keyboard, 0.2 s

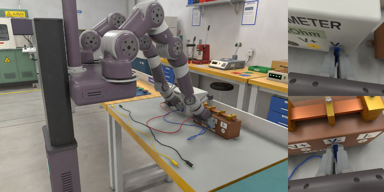R 348 474 1030, 62 74 24, 45 -9 -89, 12. L 225 473 1272, 56 73 38, 46 11 -88, 12. Base. Camera 526, 0 30 96, 100 0 0

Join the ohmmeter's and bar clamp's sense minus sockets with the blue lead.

R> a1 r1 s1 z18 L> a1 z17
